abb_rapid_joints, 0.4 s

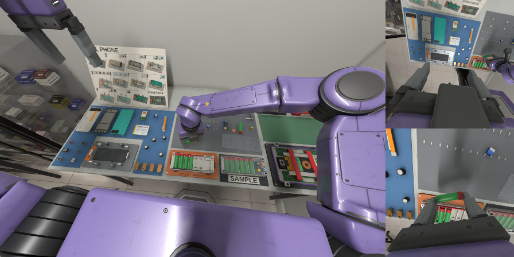R joints 113 9 68 107 85 80 44, 374 48 871, 1 0 -100, 38 -92 0, 64. L joints 170 55 41 95 6 -143 84, 406 347 1199, 0 0 -100, 0 -100 0, 94. Torso joints 682. Base. Head 7 58. Camera 119 9 1383, 53 7 -85, 12 -99 0
T_ROB_R: MoveAbsJ [112.6,9.1,68.4,106.5,84.7,79.9,44.4], vmax, fine, tool0;
T_ROB_R: g_MoveTo 63.6;
T_ROB_L: MoveAbsJ [169.7,54.8,41.1,94.6,5.7,-142.9,84.3], vmax, fine, tool0;
T_ROB_L: g_MoveTo 94.0;
Set_torso [681.7];
Set_base [0.0,0.0,0.0];
Set_head [7.1,57.9];

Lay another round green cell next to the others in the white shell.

T_ROB_R: MoveAbsJ [115.7,13.1,68.6,120.1,83.8,77.5,5.1], vmax, fine, tool0;
T_ROB_R: g_MoveTo 53.6;
T_ROB_L: MoveAbsJ [169.8,54.8,41.1,94.6,5.7,-142.9,84.4], vmax, fine, tool0;
Set_base [-0.2,0.0,0.0];
